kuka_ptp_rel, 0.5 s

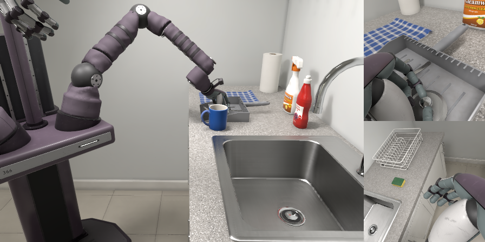R joints -34 -11 12 111 -31 57 111, 459 -16 1386, 22 72 -66, 75 -56 -36, 114, tips 15 -24 137, 21 109 141, 4 109 141, -13 110 136, -28 111 118. L joints 104 28 55 103 69 -36 -41, 346 733 926, 43 15 -89, 31 -95 -1, 4, tips 16 -26 122, 17 -56 122, 7 -35 69, -9 -34 61, -22 -33 55. Torso joints 576. Camera 1041 -229 1383, -67 63 -39, 69 72 -1

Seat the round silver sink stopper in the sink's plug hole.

L: PTP_REL {A1 3.30, A2 -7.64, A3 1.69, A4 -0.44, A5 12.74, A6 5.38, A7 -10.58}
L: GRIP(0.0)
L: SET_middle({middle_x 0.0, middle_y -1.7, middle_z -2.6})
L: SET_ring({ring_x 0.0, ring_y -1.6, ring_z -2.6})
L: SET_little({little_x -0.5, little_y -1.1, little_z -2.0})
